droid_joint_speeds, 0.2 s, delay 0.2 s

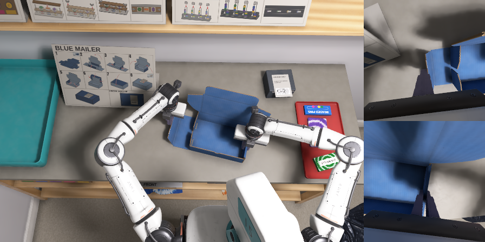R joints 113 21 -115 99 109 -73 83, 438 -82 844, 0 -3 -100, -21 -98 3, 9. L joints 111 38 -117 82 109 -80 27, 532 247 861, 0 1 -100, -21 -98 -1, 0. Torso joints 258. Base. Camera 8 183 2127, 39 1 -92, 4 -100 1

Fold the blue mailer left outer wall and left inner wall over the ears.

[0.00, -0.01, 0.00, -0.01, 0.00, 0.00, 0.00, 0.95, -0.06, -0.01, -0.11, 0.01, -0.02, 0.15, -0.01, 1.00, 0.000, 0.000, 0.000, 0.00]
